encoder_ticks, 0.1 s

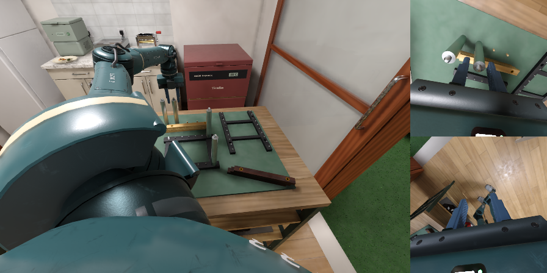R joints 141 74 -126 107 -74 99 -103, 388 -391 322, 0 1 -100, -73 -68 0, 46. L joints 110 83 -126 45 -76 80 30, 322 738 160, 0 0 -100, 94 -35 0, 35. Torso joints 473. Base. Head 57 43. Camera 74 70 566, 40 62 -68, 84 -54 0
3651,2891,609,3264,1210,3173,872,46,3294,2988,613,2557,1183,2960,2385,35,473,0,0,2048,2699,2537

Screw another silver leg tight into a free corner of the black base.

3651,2891,609,3264,1210,3173,872,46,3297,2988,614,2558,1180,2962,2386,0,473,0,0,2048,2698,2537
